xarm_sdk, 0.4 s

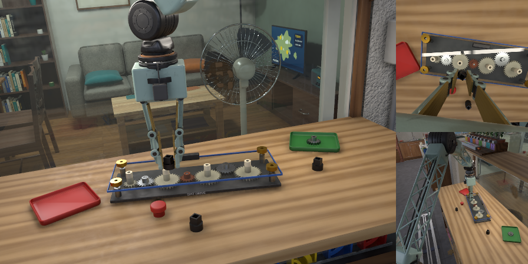R 618 667 101, 1 1 -100, -19 -98 -1, 28. Base. Camera -227 786 495, 91 -22 -36, -26 -96 -7
arm.set_servo_cartesian([617.9, 667.2, 100.9, -179.6, -0.3, -10.9])
arm.set_gripper_position(134)
base.move(0.0, 0.0, 0.0)

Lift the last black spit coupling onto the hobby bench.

arm.set_servo_cartesian([534.1, 652.3, 79.0, -180.0, 0.0, -10.8])
arm.set_gripper_position(0)
base.move(0.0, 0.1, 0.0)
